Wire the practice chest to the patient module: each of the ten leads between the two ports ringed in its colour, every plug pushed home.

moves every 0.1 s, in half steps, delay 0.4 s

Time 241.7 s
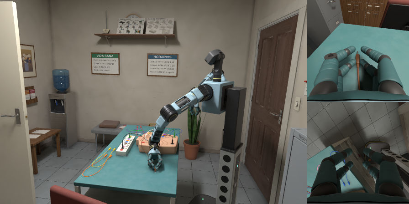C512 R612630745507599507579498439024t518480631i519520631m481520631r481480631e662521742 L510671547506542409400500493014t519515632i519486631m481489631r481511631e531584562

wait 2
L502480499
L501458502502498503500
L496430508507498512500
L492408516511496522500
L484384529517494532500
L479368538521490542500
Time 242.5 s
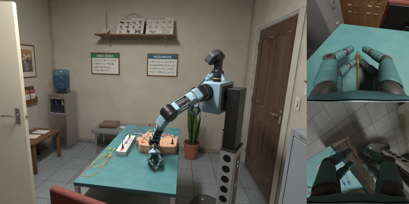C512 R612630745507599507579498439024t518480631i519520631m481520631r481480631e662521742 L510670547506542409400500493018t519517632i519484632m481489631r481511631e531584562

L473358548527486550500
L469356553531482554500
L461364564535478557500
L452378576537474557500
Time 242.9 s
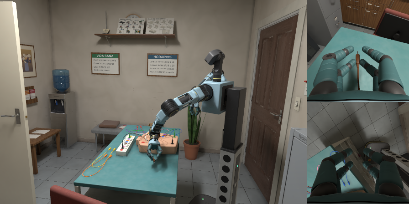C512 R612630745508599507579498439024t518480631i519520631m481520631r481480631e662521742 L508653551501550413401486490018t519517632i519484632m481489631r481511631e531573552

L441404594543470558500
L431430609546468555500
L422460620548466554500
L418482624550466550500
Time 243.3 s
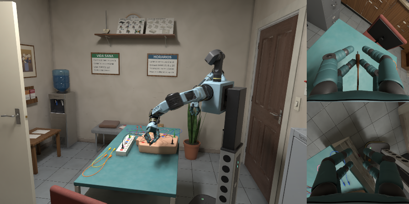C512 R612630745508599507579498439024t518480631i519520631m481520631r481480631e662521742 L502632559492563423411461477018t519517632i519484632m481489631r481511631e537560542

L417498627552464546500e457512559
L417506627554464542500
L417510627554464539500
L419516625553464535500
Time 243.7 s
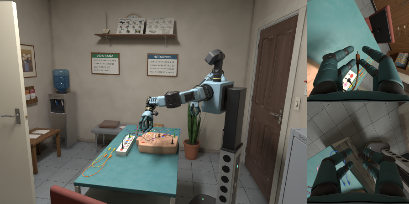C512 R612630745507599507579498439024t518480631i519520631m481520631r481480631e662521742 L488618581480579442438444445018t519517632i519484632m481489631r481511631e534559544

L422530623553466531500
L426550618552466526500
L435578601550468523500
L449602583547470520500
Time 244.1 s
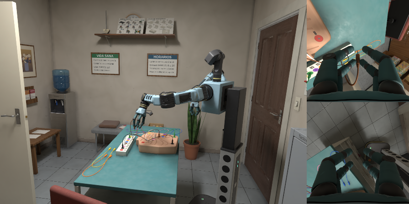C512 R612630745507599507579498439024t518480631i519520631m481520631r481480631e662521742 L475619601471587461463452420018t519517632i519484632m481489631r481511631e527561555

L463614560542476516500
L475614541536480511500
L487602522526486508500e506538528
L494586512516492505500
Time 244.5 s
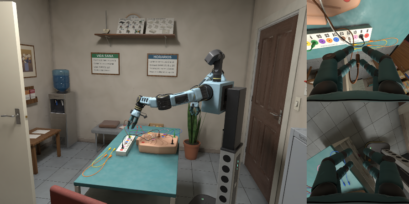C512 R612630745507599507579498439024t518480631i519520631m481520631r481480631e662521742 L461627622463591481489475404018t519517632i519483632m481489631r481511631e522567568

L499564506510496503500
L503546500
L503526498
hold
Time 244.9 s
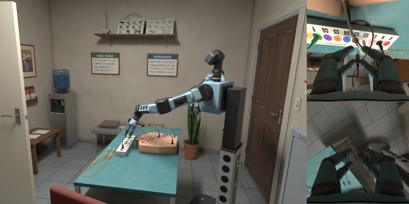C512 R612630745507599507579498439024t518480631i519520631m481520631r481480631e662521742 L455647631458591495504496400018t519517632i519483632m481489631r481511631e523576575

L502504499
hold
hold
hold
